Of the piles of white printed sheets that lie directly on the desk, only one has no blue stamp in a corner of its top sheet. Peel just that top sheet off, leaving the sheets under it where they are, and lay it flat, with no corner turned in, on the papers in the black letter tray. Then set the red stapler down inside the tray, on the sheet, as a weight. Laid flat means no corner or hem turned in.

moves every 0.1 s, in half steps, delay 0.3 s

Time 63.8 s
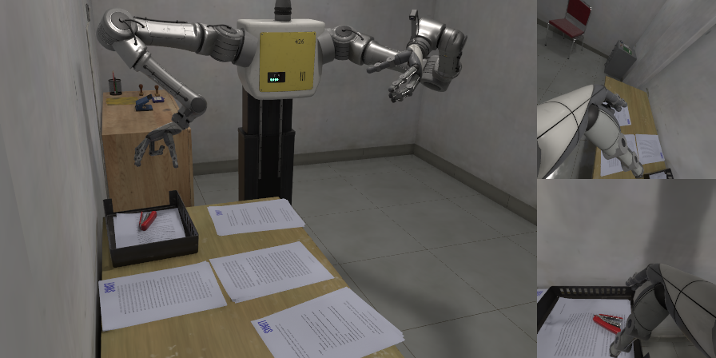C522 R412639614497588453400497500104t509490633i526613635m507613635r489543571e385535629 L579556566411541481466467588104t509510633i525388635m507387635r489387631e651569667

done
